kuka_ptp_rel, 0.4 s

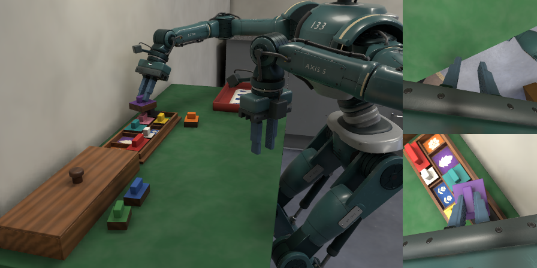R joints 86 42 -89 86 -91 55 -3, 603 -149 108, 38 39 -84, 72 -69 0, 15. L joints 78 82 -69 129 95 -98 -13, 329 329 140, 0 -1 -100, -87 -50 1, 31. Torso joints 314. Base. Camera 547 1057 490, -10 -91 -40, -99 11 0

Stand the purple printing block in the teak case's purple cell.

R: PTP_REL {A1 -1.21, A2 -14.26, A3 2.57, A4 -15.60, A5 5.78, A6 2.52, A7 -14.13}
R: GRIP(0.0)
L: PTP_REL {A1 0.63, A2 0.03, A3 -0.89, A4 0.08, A5 -0.11, A6 0.26, A7 0.06}
SET_torso({t1 1.2})
